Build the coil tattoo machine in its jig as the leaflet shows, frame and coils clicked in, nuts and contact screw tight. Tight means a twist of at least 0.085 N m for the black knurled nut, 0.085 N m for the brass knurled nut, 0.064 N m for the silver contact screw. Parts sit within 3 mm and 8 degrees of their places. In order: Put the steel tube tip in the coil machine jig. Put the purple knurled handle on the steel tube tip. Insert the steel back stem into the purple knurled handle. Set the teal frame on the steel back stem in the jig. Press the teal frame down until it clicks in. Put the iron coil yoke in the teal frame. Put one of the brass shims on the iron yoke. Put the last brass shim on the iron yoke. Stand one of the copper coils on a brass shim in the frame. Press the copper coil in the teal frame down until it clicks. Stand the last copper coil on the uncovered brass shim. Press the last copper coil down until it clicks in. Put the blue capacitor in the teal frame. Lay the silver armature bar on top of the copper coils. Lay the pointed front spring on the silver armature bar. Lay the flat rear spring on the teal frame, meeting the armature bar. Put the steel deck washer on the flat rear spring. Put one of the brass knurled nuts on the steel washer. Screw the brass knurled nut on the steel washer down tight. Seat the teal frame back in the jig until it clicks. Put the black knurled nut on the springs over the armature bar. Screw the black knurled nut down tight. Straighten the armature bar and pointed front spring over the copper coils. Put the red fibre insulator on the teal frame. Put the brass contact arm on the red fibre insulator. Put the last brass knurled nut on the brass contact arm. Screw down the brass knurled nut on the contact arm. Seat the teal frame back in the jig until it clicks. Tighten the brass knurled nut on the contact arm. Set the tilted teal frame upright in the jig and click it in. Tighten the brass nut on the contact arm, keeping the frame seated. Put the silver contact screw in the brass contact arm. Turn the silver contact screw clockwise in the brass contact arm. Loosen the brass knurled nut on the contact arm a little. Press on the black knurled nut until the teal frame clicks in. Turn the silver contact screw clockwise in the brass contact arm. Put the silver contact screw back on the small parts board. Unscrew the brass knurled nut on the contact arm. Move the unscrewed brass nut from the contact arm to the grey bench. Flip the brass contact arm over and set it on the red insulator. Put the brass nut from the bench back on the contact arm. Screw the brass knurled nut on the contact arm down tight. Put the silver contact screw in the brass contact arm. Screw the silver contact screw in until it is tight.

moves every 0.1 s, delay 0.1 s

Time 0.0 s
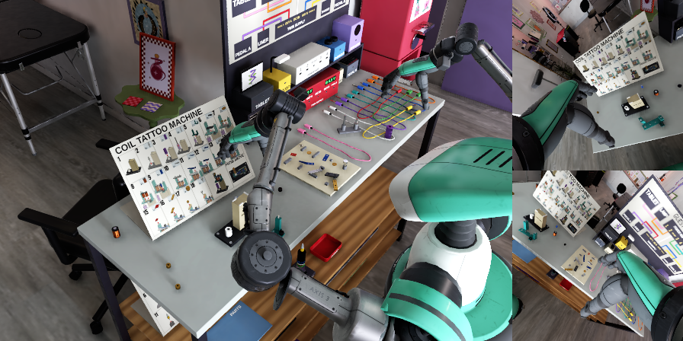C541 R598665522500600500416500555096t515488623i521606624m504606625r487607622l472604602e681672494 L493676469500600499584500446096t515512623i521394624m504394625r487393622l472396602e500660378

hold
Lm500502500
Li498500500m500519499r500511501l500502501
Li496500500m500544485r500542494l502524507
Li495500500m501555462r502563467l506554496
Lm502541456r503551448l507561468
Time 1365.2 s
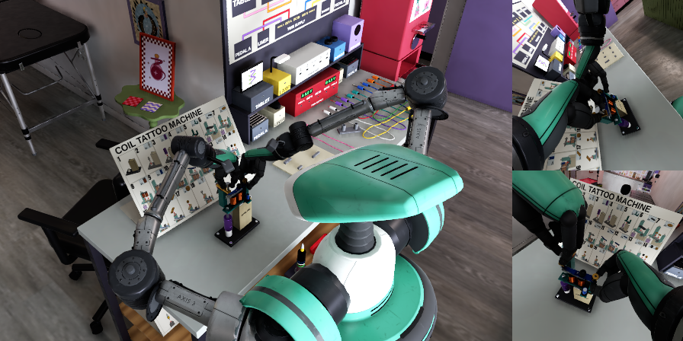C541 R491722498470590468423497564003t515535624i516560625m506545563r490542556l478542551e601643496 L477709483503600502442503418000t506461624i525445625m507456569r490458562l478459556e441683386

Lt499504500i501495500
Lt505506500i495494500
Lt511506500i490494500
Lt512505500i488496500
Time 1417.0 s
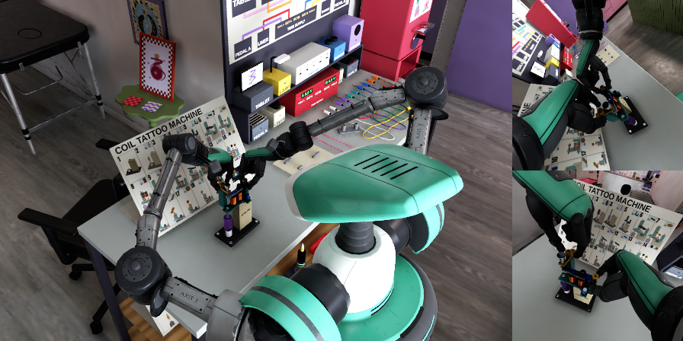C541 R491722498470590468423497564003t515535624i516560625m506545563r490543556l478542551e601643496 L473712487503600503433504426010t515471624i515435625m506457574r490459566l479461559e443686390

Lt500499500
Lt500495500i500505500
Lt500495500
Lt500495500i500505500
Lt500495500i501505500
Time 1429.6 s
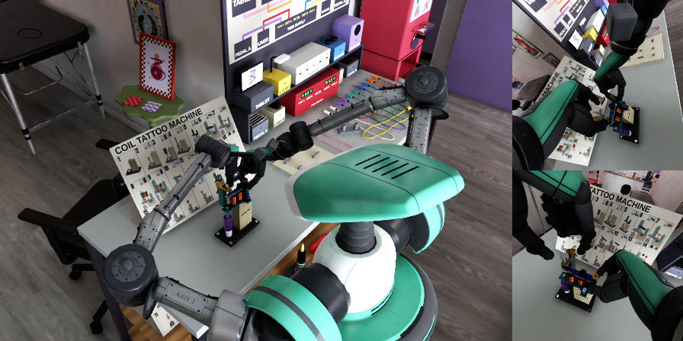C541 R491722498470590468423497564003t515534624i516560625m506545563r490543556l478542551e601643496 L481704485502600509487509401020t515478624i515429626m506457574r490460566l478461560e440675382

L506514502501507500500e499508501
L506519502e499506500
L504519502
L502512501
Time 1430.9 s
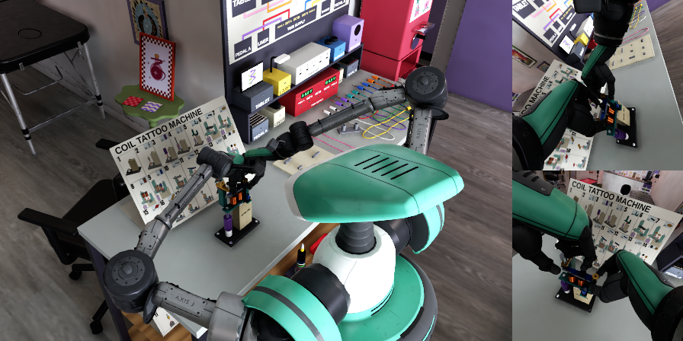C541 R491722498470590468423497564003t515534624i516560625m506545563r490543556l478542551e601643496 L483712486503599511479512403020t515478624i515429626m506457574r490460566l478461560e440679382

hold
L500502499
hold
hold
hold
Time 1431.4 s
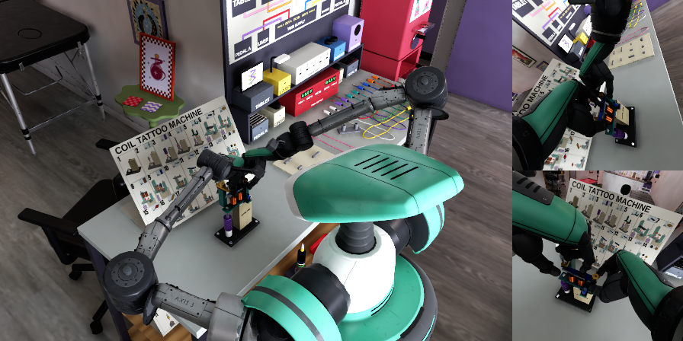C541 R491722498470590468423497564003t515534624i516560625m506545563r490543556l478542551e601643496 L484714485503599511479512403020t515478624i515429626m506457574r490460566l478461560e439680381

hold
L500501500
L500503500
L500504500
L500505500
hold
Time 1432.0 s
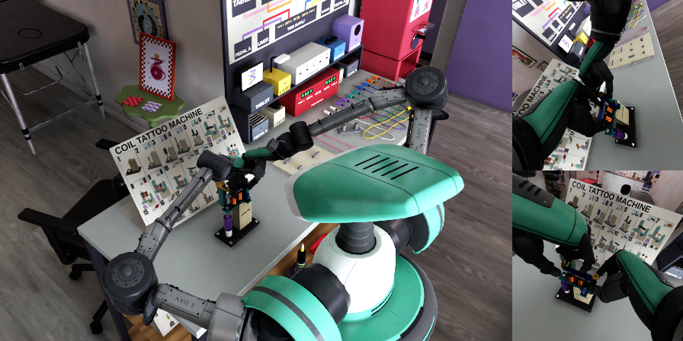C541 R491722498470590468423497564003t515534624i516560625m506545563r490543556l478542551e601643496 L484714485503599512479512403020t515478624i515429626m506457574r490460566l478461560e439680381

L500505500
Li500499500
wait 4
L500507499
L500508499i499498500
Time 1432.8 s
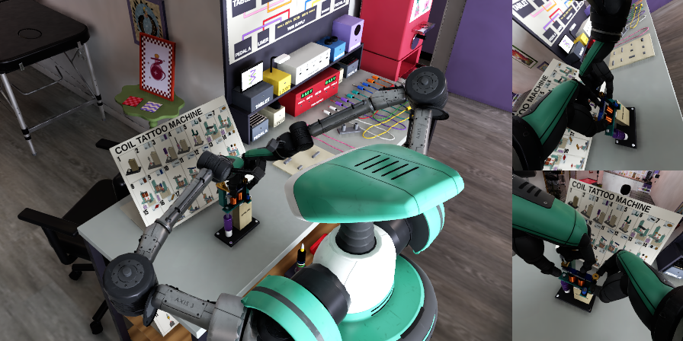C541 R491722497470590468423497564003t515534624i516560625m506545563r490543556l478542551e601643496 L484715486503599512479513403020t515478624i515429625m506457574r490460566l478461560e439681381

L500509500
L500509500
L499510500
hold
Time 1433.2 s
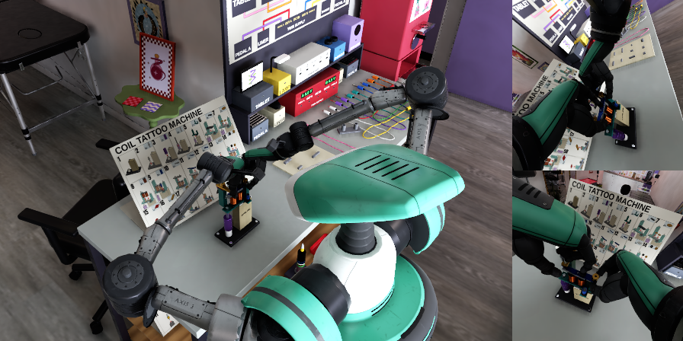C541 R491722497470590468423497564003t515535624i516560625m506545563r490543556l478542551e601643496 L484715485504599513479514403020t515478624i515429625m506457574r490460566l478461560e439681381

L499510500i500499501
hold
L500510500497500501500
Li499498501
Li499498502
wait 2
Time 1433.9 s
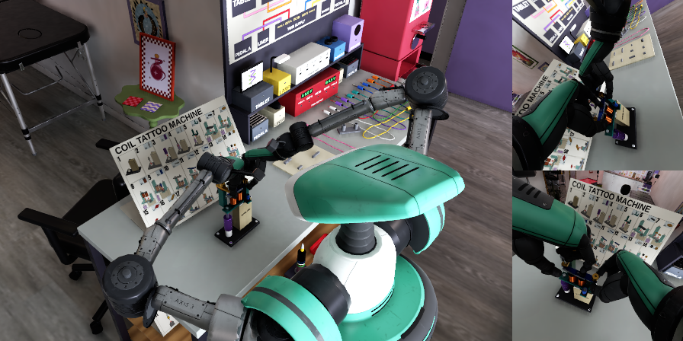C541 R491722497470590468423497564003t515535624i516560626m506545563r490543556l478542551e601643496 L484715485503599514479514403020t515478624i515430626m506457574r490460566l478461560e439681381

L499508500i500497501
L499505500
L500502500
L500500501
L500497501
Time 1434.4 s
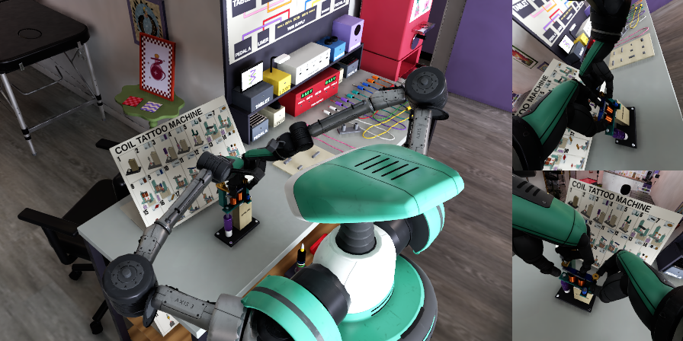C541 R491722497470590468423497564003t515535624i516560625m506545563r490543556l478542551e601643496 L483715485503599512479513403020t515478624i515429626m506457574r490460566l478461560e439681381

L500494501i499497500
L501492500i500500499
L501492499i500502499
hold
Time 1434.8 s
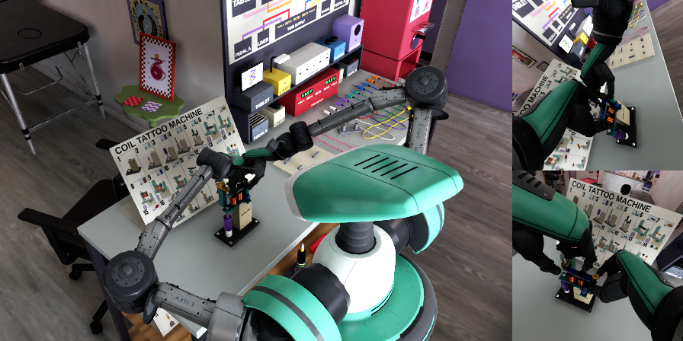C541 R491722498470590468423497564003t515534624i516560625m506545563r490543556l478542551e601643496 L483713486503599511479511403021t515478624i515427626m506457574r490460566l478461560e440680382

hold
hold
L500491500t500498500i500504500
L500483500t500496500i500505499
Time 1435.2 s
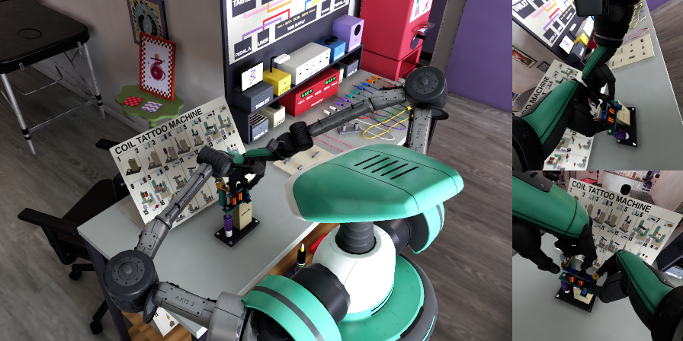C541 R491722498470590468423497564003t515534624i516560625m506545563r490543556l478542551e601643496 L483712485503599511479511403021t515478624i515428626m506457574r490460566l478461560e440679382

L499482500500502500500t501483496i502517495m500500498r500500498l500500498
L497489499499505500500t500497500i500502500m500500501r501500500l501500500
L497495499499507500500t501490498i501511498m500500499r500500499l501500499
L497498499499508501500t500506502i499493502m500499501r500500501l500500501
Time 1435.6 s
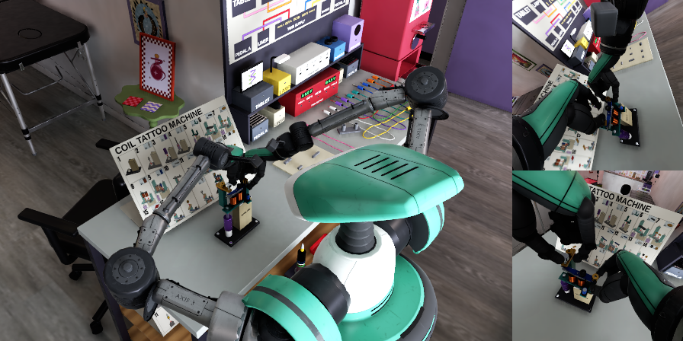C541 R491722498470590468423497564003t515534624i516559625m506545563r490543556l478542551e601643496 L483706485503599510475511404006t515469623i516438624m506457573r490460565l479461559e440678382

L496499499499508501500i499495501
L496499498498507501500r500500501
L496500498498507500500
L496500499498508500500
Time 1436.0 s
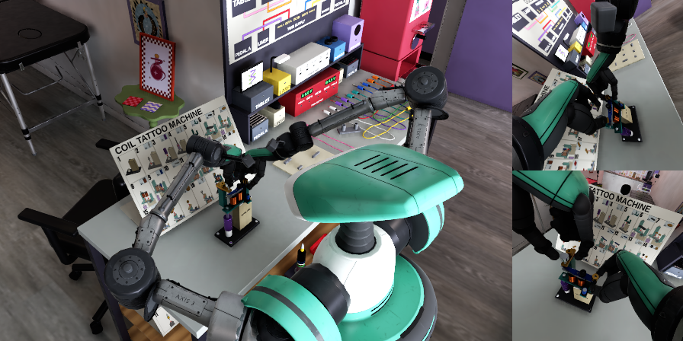C541 R491722498470590468423497564003t515534624i516559625m506545563r490543556l478542551e601643496 L481705485503600508465508407013t515473624i515434625m506456574r490460566l478461560e440679383

L495500499499508500500t500501500
L496499499499508501500
L496499498499507501500e501499503
L496499498498508500500e501498502
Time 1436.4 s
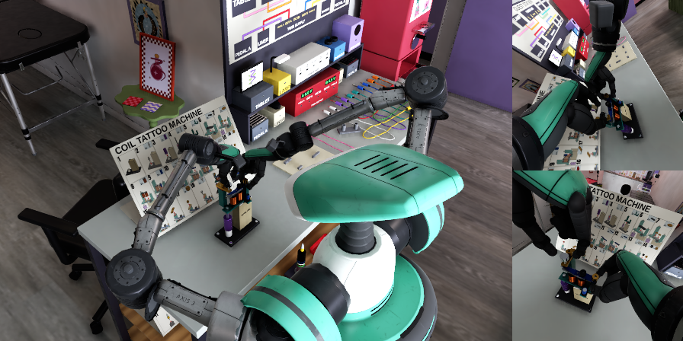C541 R491722498470590468423497564003t515534624i516559625m506545563r490543556l478542551e601643496 L479705484503600506455506411014t515473624i515433625m506456574r490460566l478461560e440680384

L496500499498508500500
L496500499498508501500
L497500499499507501500
L497499499499506500500
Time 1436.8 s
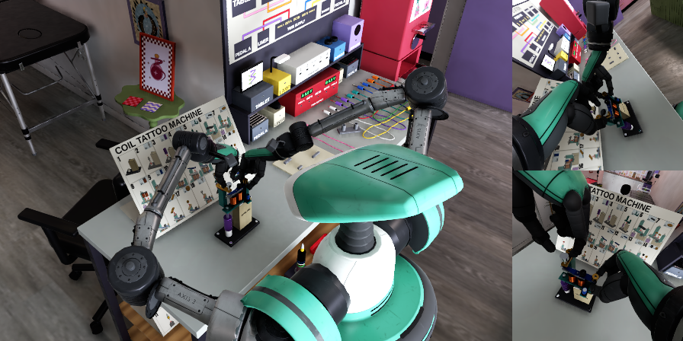C541 R491722498470590468423497564003t515534624i516559625m506545563r490543556l478542551e601643496 L478705484503600503445504416014t515474624i515433625m506456574r490460566l478461560e441680385

hold
hold
L500500499
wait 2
L501502500t500499500i500501500
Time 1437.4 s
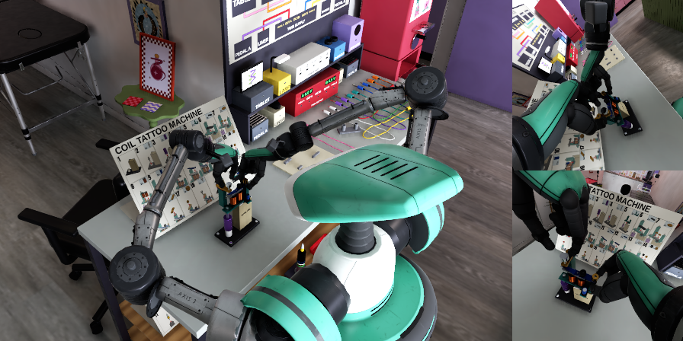C541 R491722498470590468423497564003t515534624i516559625m506545563r490543556l478542551e601643496 L477705483503600502442504419014t515474624i515433625m506456574r490460566l478461560e441681386

L501504501500500501500
L501505501
L501505501
L502505500i500499500
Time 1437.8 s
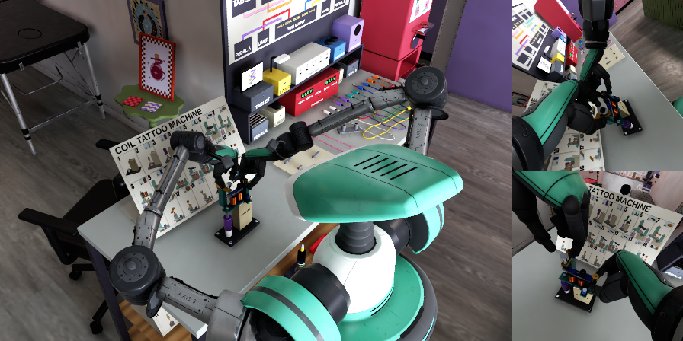C541 R491722498470590468423497564003t515534624i516559625m506545563r490543556l478542551e601643496 L477707484502600502442503419013t515473624i515434625m506456574r490460566l478461560e441681386

L502505500
L501505500
L501505500
hold
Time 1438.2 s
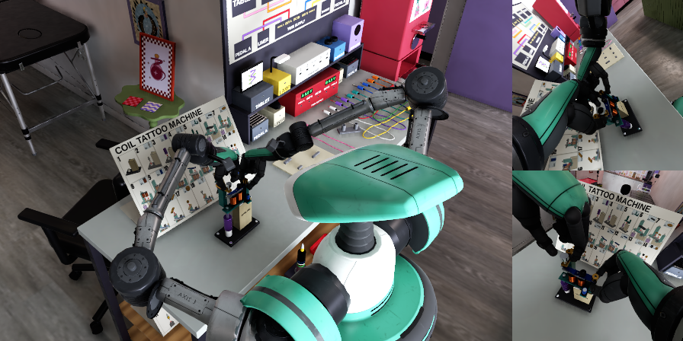C541 R491722498470590468423497564003t515534624i516559625m506545563r490543556l478542551e601643496 L478709484503600502442503419013t515473624i516434625m506456574r490460566l478461560e441682386

hold
hold
Lt500495500i500504500
hold
Li500504500
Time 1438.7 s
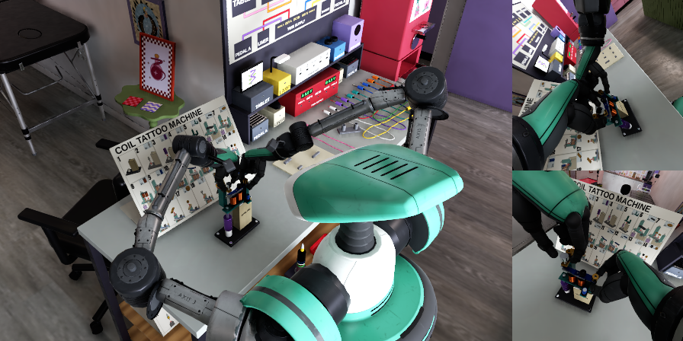C541 R491722498470590468423497564003t515534624i516559625m506545563r490543556l478542551e601643496 L478710484503600502442503419012t515472624i516434625m506456574r490460566l478461560e441682386

Lt500496500i500505500
Lt500496500
Lt500496500
Lt500497499i500504499
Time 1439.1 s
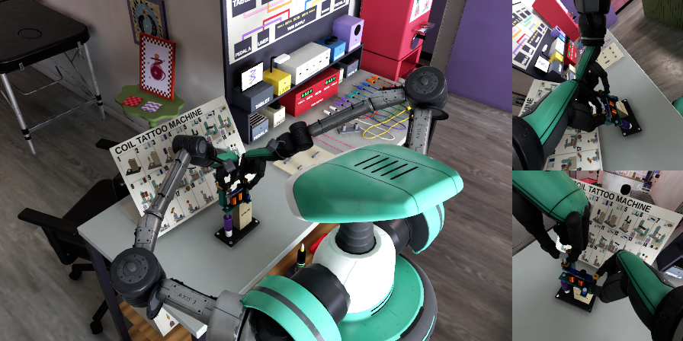C541 R491722498470590468423497564003t515534624i516559625m506545563r490543556l478542551e601643496 L478709484503600502442503419005t515467625i516439626m506456574r490460566l478461560e441682386

L500500500t500493497i501508497m500500498r500500498l501500498
Lt501491496i502510496m500500497r500500497
Lm500500497l501499497
Lt500490497i501509497m500500497r500500497
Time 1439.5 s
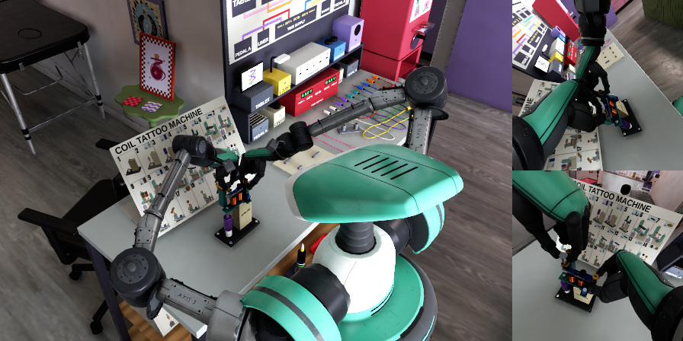C541 R491722498470590468423497564003t515534624i516559625m506545563r490543556l478542551e601643496 L478710484503600502442503419004t515466624i516440625m506456572r490460564l479461558e441682386

Lm500500497r500500497l501500498
Lm500500497r500500497l500500498
hold
Lt501490498m500500497r500499497l500500498
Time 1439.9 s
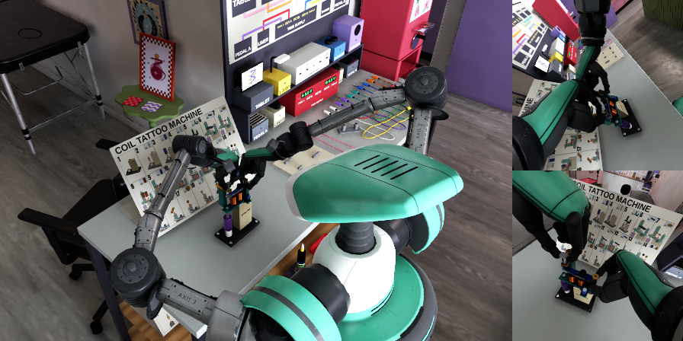C541 R491722498470590468423497564003t515534624i516559625m506545563r490543556l478542551e601643496 L478710484503600502442503419003t515466624i516440625m506456569r490460561l479460555e441682386

hold
Lm500500497r500499497l500499498
hold
Lm500500497r500499498l500499498
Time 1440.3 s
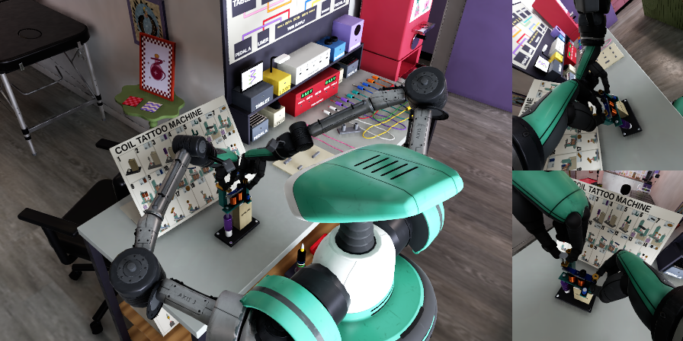C541 R491722498470590468423497564003t515534624i516559625m506545563r490543556l478542551e601643496 L478710484503600502442503419003t515466624i516440625m506455565r490459558l479460553e441682386

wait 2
Lr499498499l500499499
hold
L499499499
hold
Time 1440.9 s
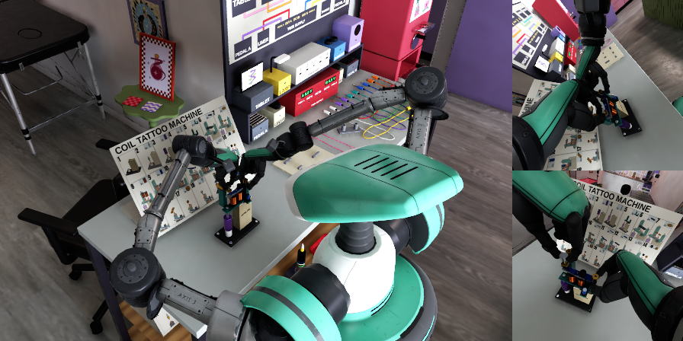C541 R491722498470590468423497564003t515534624i516559625m506545563r490543556l478542551e601643496 L478710484503600502442503419003t515466624i516440625m506456563r490457555l478458551e441682386

L499500498
hold
hold
hold
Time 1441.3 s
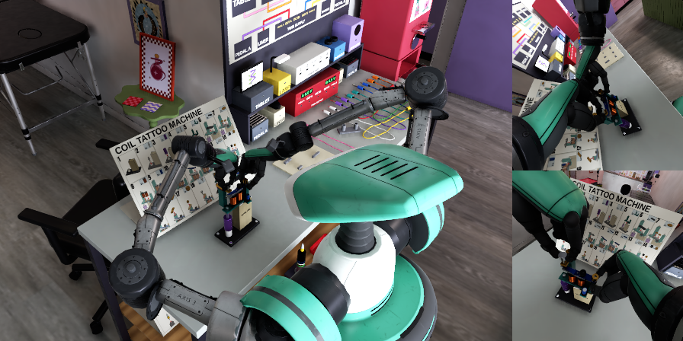C541 R491722498470590468423497564003t515534624i516559625m506545563r490543556l478542551e601643496 L477710483503600502442503419003t515466624i516440625m506456563r490457555l478458551e441682386

L500499499
hold
L499499499
L499500499
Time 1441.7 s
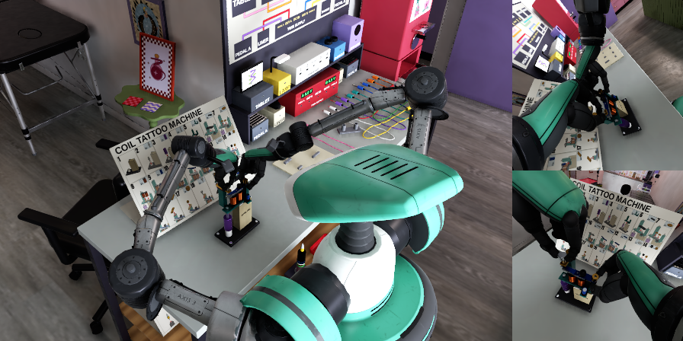C541 R491722498470590468423497564003t515534624i516559625m506545563r490543556l478542551e601643496 L477709483503600502442503419003t515466624i516440625m506456563r490457555l478458551e441682386

hold
hold
hold
L501499500
hold
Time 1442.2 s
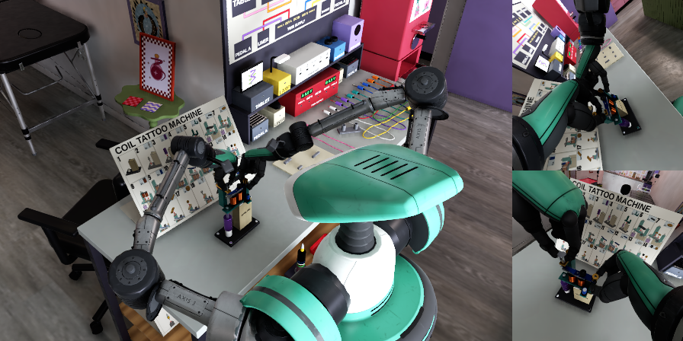C541 R491722498470590468423497564003t515534624i516559625m506545563r490543556l478542551e601643496 L477710483503600502442503419003t515466624i516440625m506456563r490457555l478458551e441683386

L501500501
L501500501
hold
hold
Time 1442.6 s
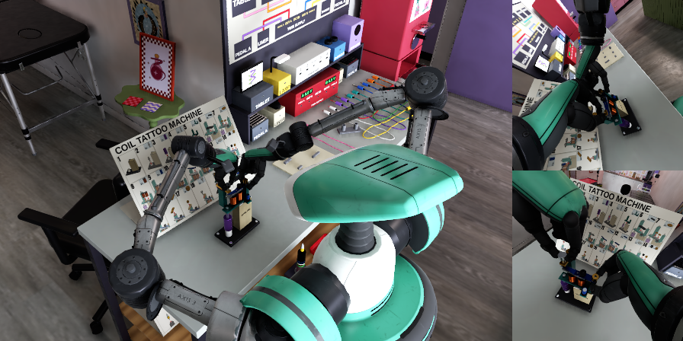C541 R491722498470590468423497564003t515534624i516559625m506545563r490543556l478542551e601643496 L477710483503600502442503419003t515466624i516440625m506456563r490457555l478458551e441683386

hold
L501499500
Rt502518494 L501498500
hold
L500497500
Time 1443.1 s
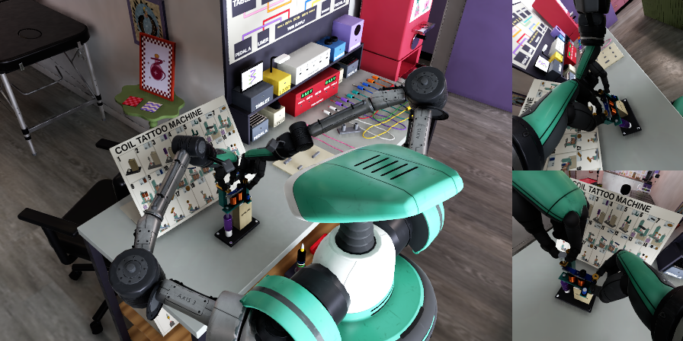C541 R491722498470590468423497564003t515534624i516559625m506545563r490543556l478542551e601643496 L478709483502600502442503419003t515466624i516440625m506456563r490457555l478458551e441682386

hold
L500497500
hold
L500498499
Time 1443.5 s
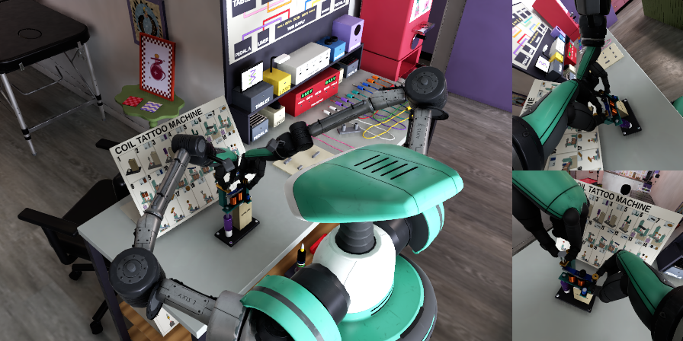C541 R491722498470590468423497564003t515534624i516559625m506545563r490543556l478542551e601643496 L478709483502600502442503419003t515466624i516440625m506456563r490457555l478458551e441682386

hold
hold
L501499500
hold
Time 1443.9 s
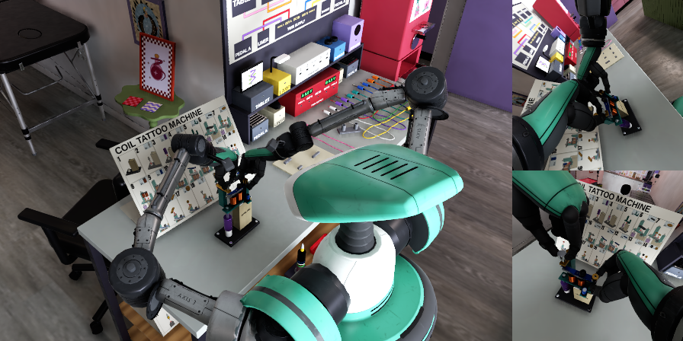C541 R491722498470590468423497564003t515534624i516559625m506545563r490543556l478542551e601643496 L477708483503600502442503419003t515466624i516440625m506456563r490457555l478458551e441682386

hold
hold
L500500500
L500501500
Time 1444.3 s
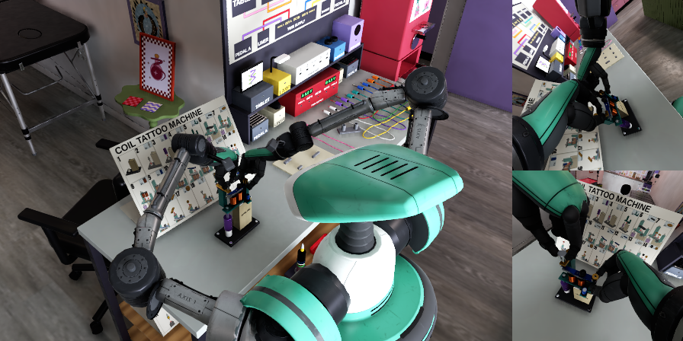C541 R491722498470590468423497564003t515534624i516559625m506545563r490543556l478542551e601643496 L478708483503600502442503419003t515466624i516440625m506456563r490457555l478458551e441682386

hold
L500501499
L500501499
hold
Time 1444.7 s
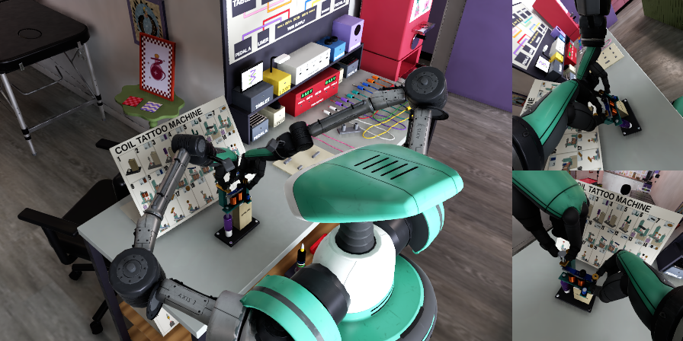C541 R491722498470590468423497564003t515534624i516559625m506545563r490543556l478542551e601643496 L478709483503600502442503419003t515466624i516440625m506456563r490457555l478458551e441682386

L500501500
hold
L500501500
hold
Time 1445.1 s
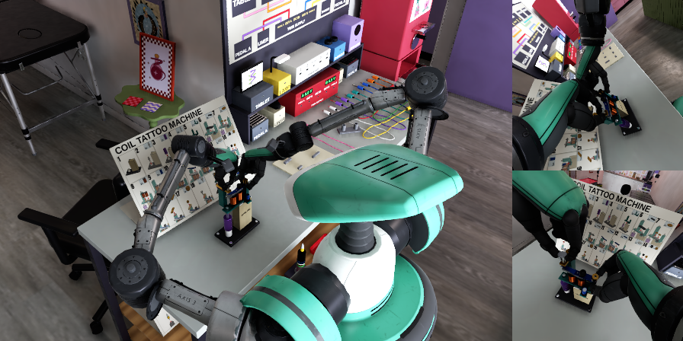C541 R491722498470590468423497564003t515534624i516559625m506545563r490543556l478542551e601643496 L477709483503600502442503419003t515466624i516440625m506456563r490457555l478458551e441682386

Lt502490497i501509498m500499500
hold
hold
hold
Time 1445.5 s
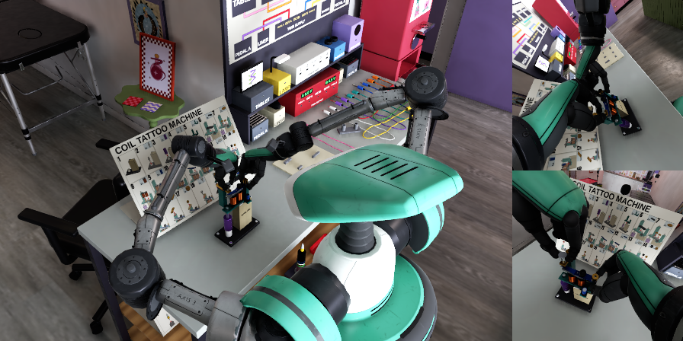C541 R491722498470590468423497564003t515534624i516559625m506545563r490543556l478542551e601643496 L477709483503600502442503419003t516465624i515439626m506455563r490457555l478458551e441683386

L501499499500495500500
L501498499500491500500
L501498499500488500500
L500498500500488500500
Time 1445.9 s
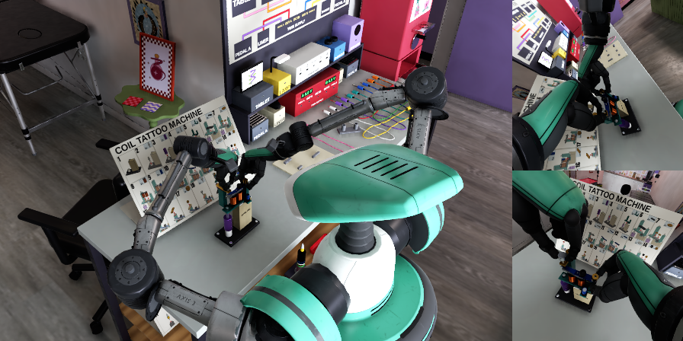C541 R491722498470590468423497564003t515534624i516559625m506545563r490543556l478542551e601643496 L478709483502600502450503413003t516465624i515439626m506455563r490457555l478458551e440681384

L501498500500488500500
L501497499500489500500e499491495
L500498499500493500500
Lt500491497i502511497
